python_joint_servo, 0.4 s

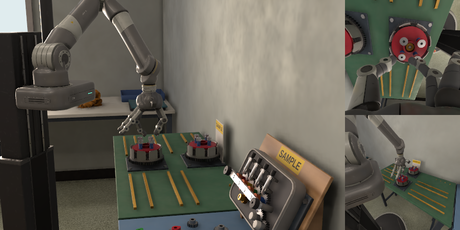R joints -85 47 -55 132 58 46 114, 374 227 141, 0 0 -100, -86 -51 -1, 31, tips 0 -28 176, 30 123 158, 0 26 178, -30 124 157. Torso joints 929. Base. Camera 1012 -1365 594, -31 93 -22, 95 32 -1
arm.servo_j([-1.483, 0.820, -0.957, 2.307, 1.013, 0.802, 1.985])
arm.gripper.move(0.031)
arm.move_thumb(0.000, -0.028, 0.176)
arm.move_index(0.030, 0.123, 0.158)
arm.move_middle(0.000, 0.026, 0.178)
arm.move_ring(-0.030, 0.124, 0.157)
torso.move(0.929)
base.move(0.000, 0.000, 0.000)

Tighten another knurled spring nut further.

arm.servo_j([-1.299, 0.676, -0.760, 2.328, 0.891, 0.609, 1.226])
arm.gripper.move(0.028)
arm.move_thumb(0.000, -0.027, 0.176)
arm.move_index(0.030, 0.125, 0.157)
arm.move_middle(0.000, 0.025, 0.178)
arm.move_ring(-0.030, 0.125, 0.157)
